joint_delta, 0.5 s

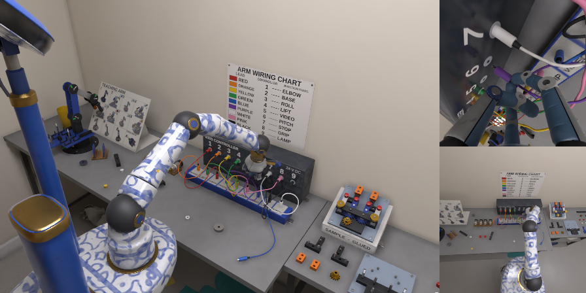R joints -9 57 -35 75 67 54 131, 707 -33 922, 35 30 -89, -94 7 -34, 14, tips 0 28 102, 9 1 143, -8 1 143. Torso joints 574. Base. Camera -372 -681 1841, 67 52 -53, 62 -79 1

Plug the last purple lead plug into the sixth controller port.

R502510505490509486506486t500500499i487500493m513499493 B500500500
